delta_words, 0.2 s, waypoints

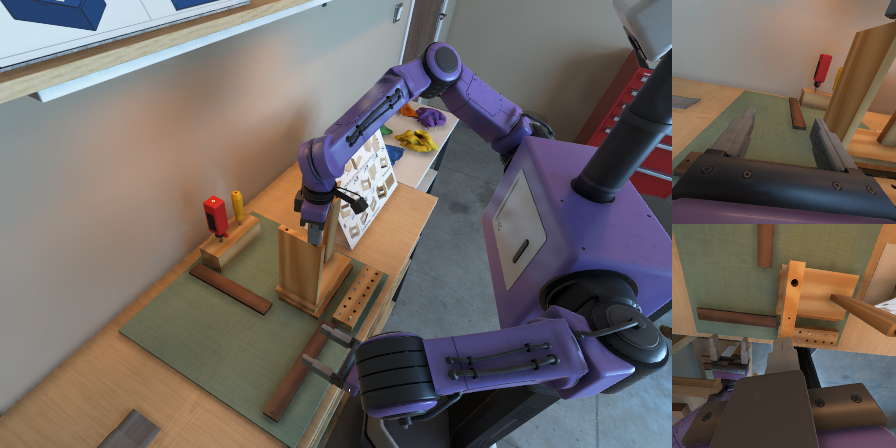R 4 577 542, -2 100 -1, 19 1 98, 0. L 24 746 372, -88 0 48, 48 0 88, 72. Base. Camera 874, 6 70 71, 100 -9 0

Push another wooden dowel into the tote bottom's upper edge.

R right 50 down 11 near 13 tipaway 0 open 21 L left 1 away 1 tipaway 0 B500500500
